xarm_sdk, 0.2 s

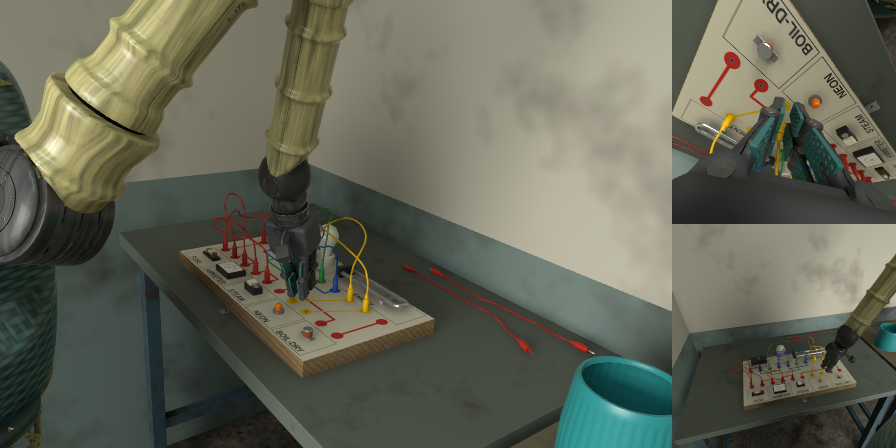R 505 -326 102, 30 0 -95, -2 100 0, 10. Base. Camera -362 -818 566, 85 42 -33, 46 -89 5
arm.set_servo_cartesian([505.2, -326.4, 102.4, -179.7, 17.3, -178.8])
arm.set_gripper_position(78)
base.move(0.0, 0.0, 0.0)

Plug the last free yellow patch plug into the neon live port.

arm.set_servo_cartesian([506.8, -325.2, 88.0, -180.0, 17.8, -178.8])
arm.set_gripper_position(0)
base.move(-0.1, 0.0, 0.0)
